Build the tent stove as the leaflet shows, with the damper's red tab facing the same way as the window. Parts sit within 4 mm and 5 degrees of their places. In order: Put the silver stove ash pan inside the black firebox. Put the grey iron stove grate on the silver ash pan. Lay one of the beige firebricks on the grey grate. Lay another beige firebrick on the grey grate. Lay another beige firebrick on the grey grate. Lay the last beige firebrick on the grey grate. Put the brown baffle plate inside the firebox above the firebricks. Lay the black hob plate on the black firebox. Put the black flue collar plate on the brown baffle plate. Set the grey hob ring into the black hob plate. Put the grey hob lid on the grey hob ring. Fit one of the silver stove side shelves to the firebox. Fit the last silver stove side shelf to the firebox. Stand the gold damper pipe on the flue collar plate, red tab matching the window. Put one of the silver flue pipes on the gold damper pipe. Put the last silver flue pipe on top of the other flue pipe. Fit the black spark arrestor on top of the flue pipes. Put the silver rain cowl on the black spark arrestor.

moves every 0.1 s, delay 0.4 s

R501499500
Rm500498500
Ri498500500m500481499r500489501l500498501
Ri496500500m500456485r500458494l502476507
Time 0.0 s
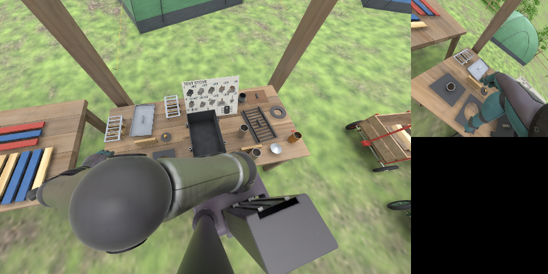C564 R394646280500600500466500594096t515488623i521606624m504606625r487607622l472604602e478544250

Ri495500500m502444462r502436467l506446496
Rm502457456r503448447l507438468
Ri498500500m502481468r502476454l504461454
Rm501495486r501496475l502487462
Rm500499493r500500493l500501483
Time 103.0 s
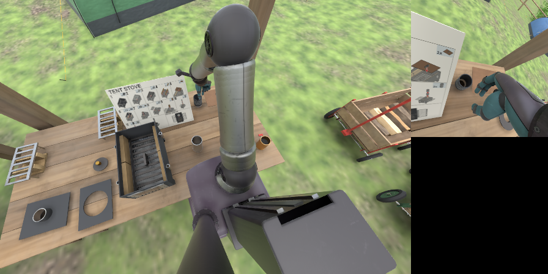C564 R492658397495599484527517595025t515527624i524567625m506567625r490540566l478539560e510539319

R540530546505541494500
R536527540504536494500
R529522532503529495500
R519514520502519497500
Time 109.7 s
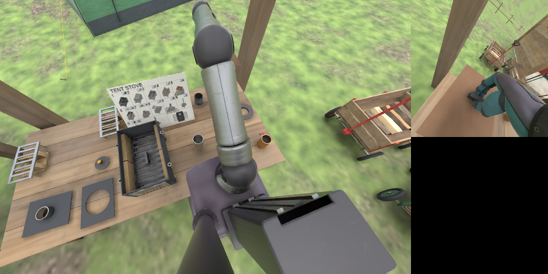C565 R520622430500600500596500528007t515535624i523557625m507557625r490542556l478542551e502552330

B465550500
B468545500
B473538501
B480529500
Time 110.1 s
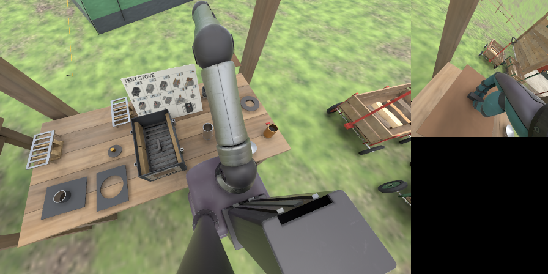C565 R520621430500600500596500528007t515535624i523557625m507557625r490542556l478542551e504552333

B487519500
B494508500
hold
hold
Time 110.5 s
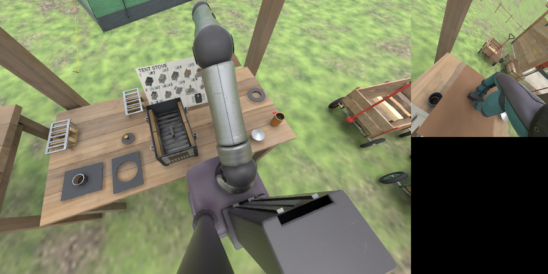C564 R520621431500600500596500528007t515535624i523557625m507557625r490542556l478542551e504553334

hold
hold
hold
hold
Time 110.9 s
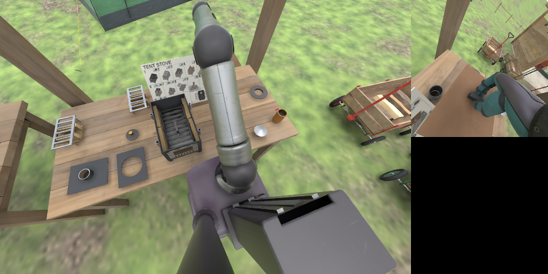C565 R520622431500600500596500528007t515535624i523557625m507557625r490542556l478542551e504553334

Rt501516494i499492497m499493497r500501500
hold
hold
R489502488
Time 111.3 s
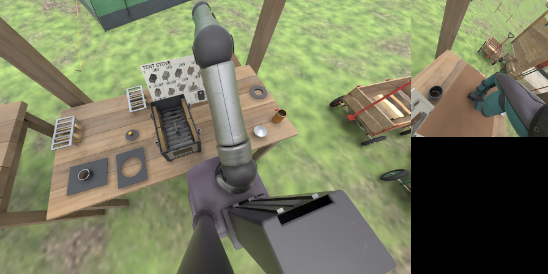C565 R520622430500600500596500528007t515535624i523557625m507557625r490542556l478542551e504552333

R476506476
R462510463500499500500
R455513457
R451514453500498500500
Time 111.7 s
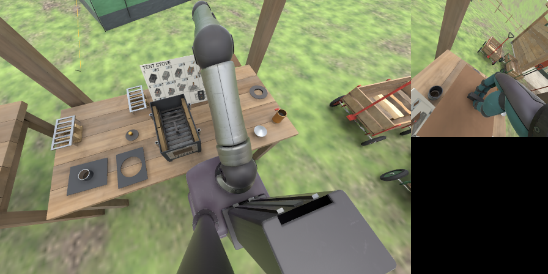C565 R520622430500600500596500528007t515535624i524557625m507558625r490543556l478542551e504552332

R450515452
R450515451
R450515451500499500500
R450515451
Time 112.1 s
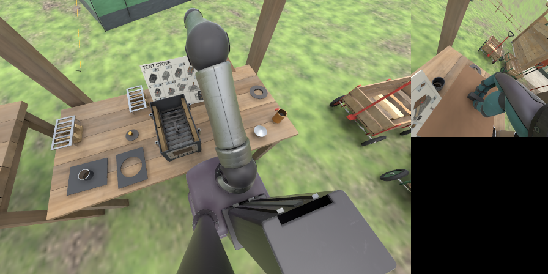C565 R508625419500600500596500529007t515535624i524557625m507558625r490543556l478542551e498547324

R450515451499498500500
R450515451
R450515451e486498483
R450515452500499500500
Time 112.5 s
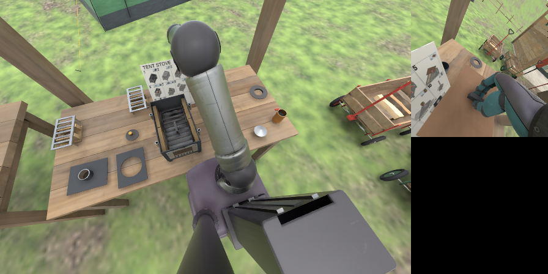C565 R492631404500600501595500530007t515535624i524557625m507558625r490543556l478542551e493543314

R450515452500499500500
R450515452
R451515452500499500500
R454514455
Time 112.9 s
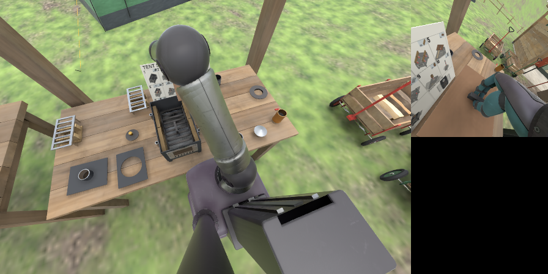C565 R478636390500600500595500532007t515535624i524557625m507558625r490543556l478542551e489542309

R460511461500498501500
R474507474
R487503485
R497500494499500500500
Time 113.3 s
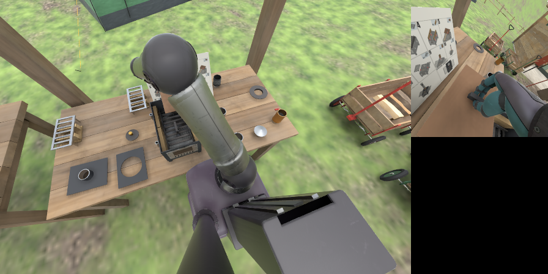C565 R461641374501600500594499533007t515535624i524557625m507558625r490543556l478542551e483543304

R500498498
hold
hold
R501500499501501498500
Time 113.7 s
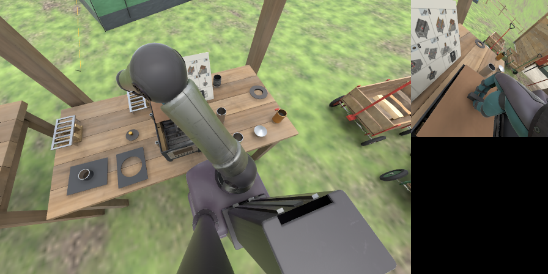C564 R451645365500600501594500534007t515535624i524557625m507558625r490543556l478542551e479544301

R501502499501502497500
R500506500501502497500
R500509501501501498500
R500511502
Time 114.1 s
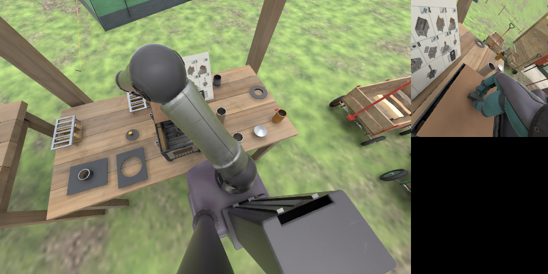C564 R451645364500600500594500534007t515535624i524557625m507558625r490543556l478542551e479544301

R500510502
R500507502
R501503501
hold
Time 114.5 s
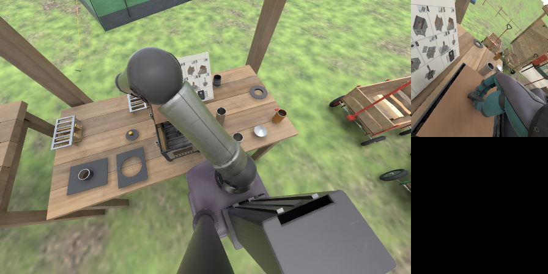C564 R451647364503600501595496532007t515535624i524557625m507558625r490543556l478542551e477546301

hold
Rt502515495i499493497m499492496
hold
hold
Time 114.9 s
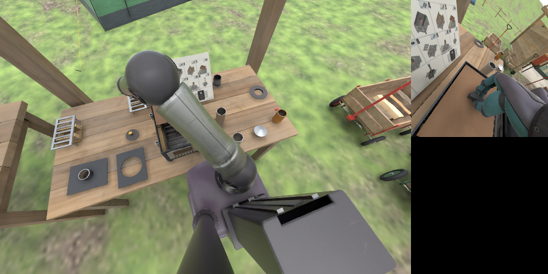C564 R450650365504600501594496532007t515535624i524557625m507558625r490543556l478542551e475548302

hold
R502497500
hold
hold
hold
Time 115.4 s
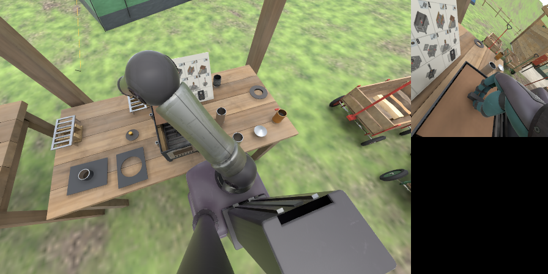C564 R451650365504600501594496532007t515535624i524557625m506557625r490543556l478542551e475548302

hold
R501503500499499501500
R501508500
R501511500499499501500
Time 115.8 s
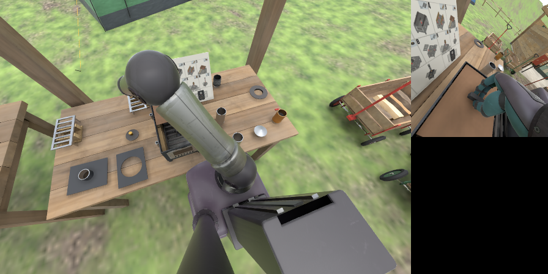C564 R451650365504600501595496532007t515535624i524557625m506557625r490543556l478542551e475548302

R501511500t501512496i499495498m499494497
R501507500t500504499i500498499m500498499
Rt500499500i500501500m500501500
R501500499t500497500i500503500m500503500
Rt500495500i500505500m500505500
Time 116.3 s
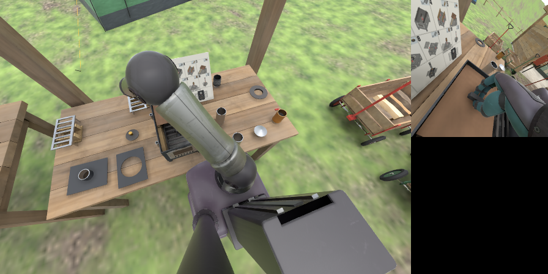C564 R451653365503600500594497533007t515535624i524557625m506557625r490543556l478542551e475549303

Rt500493500i500508500m500508500r500498504l501498504
Rt500495500r500499503l500499503
Ri499503500r500498507l501498506
Ri499501500m500501500r500500504
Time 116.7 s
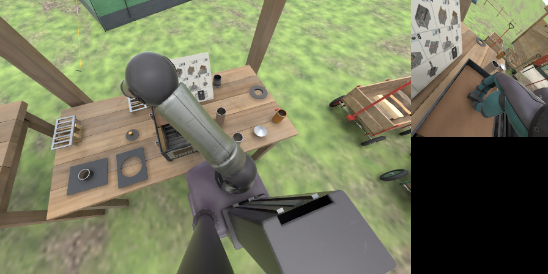C564 R451655365503600500594497533014t515532624i524560625m506560625r490543556l478542551e474550304

Rr500500504l500500503
R501497500r500500502l500500502
R501485500r500500502
R500472497500498500500t500494500i500506500m500506500
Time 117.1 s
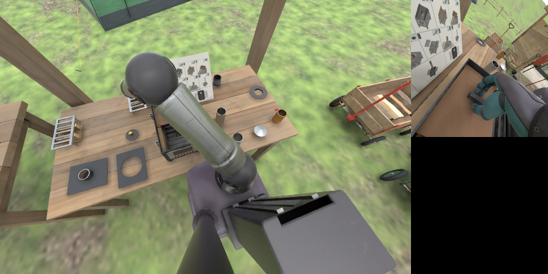C564 R451655365503600500594497534024t515527624i524566625m506567625r490541561l478540556e474550304

R492465484500492500500t500484500i500516500m500516500r500500502l501500501e516481485
R483467469500484500500r500499501
R474479453500477501500r500499501
R469491444500472501500
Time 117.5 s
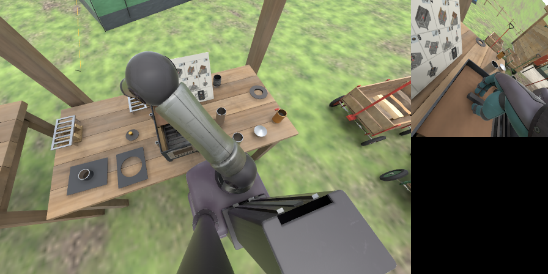C564 R451653365503600500594497533025t515527624i523567625m506567625r490541564l478539558e474549304

R466500439500469500500
R464504437500468500500
R463505437500468500500
R463507436499468501500
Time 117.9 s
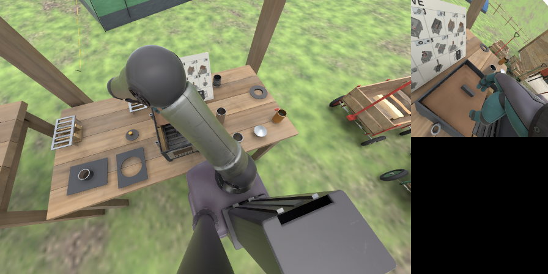C564 R443643353502600501585498553056t515512624i524582625m506582625r490540566l479539559e480541295

R464511437499468501500
R466517438499469501500
R467524440499470501500
R468531443499471501500
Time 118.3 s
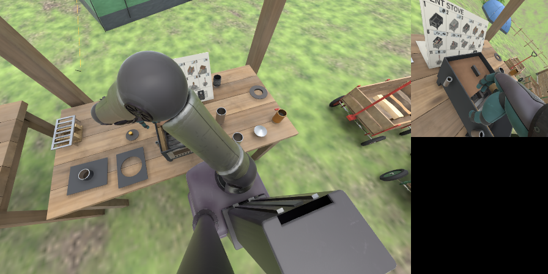C564 R433645336502600501564498577057t515511624i524582625m506583625r490540566l479539559e481539288

R468536445500472501500
R469538446500472501500
R469539446500472500500
R470539446499473500500
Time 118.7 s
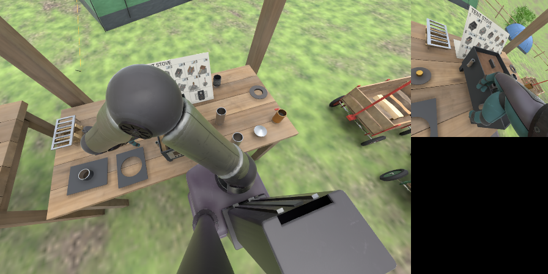C564 R422650316501600501534499594057t515511624i523582625m506583625r490540566l479539559e480539281

R470539446499473500500e473524483
R470538447499473501500
R473535452499476501500
R477530459499479501500
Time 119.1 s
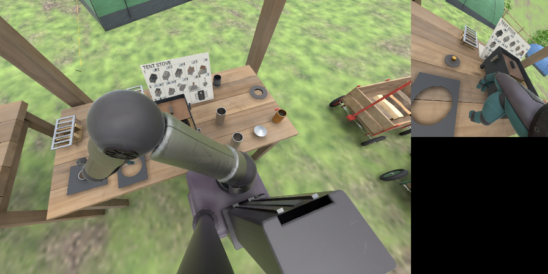C564 R412663299501600501503499600057t515511624i523582625m506583625r490540566l479539559e472544275

R486520473
R493510486500493501500
hold
R500500499500499500500
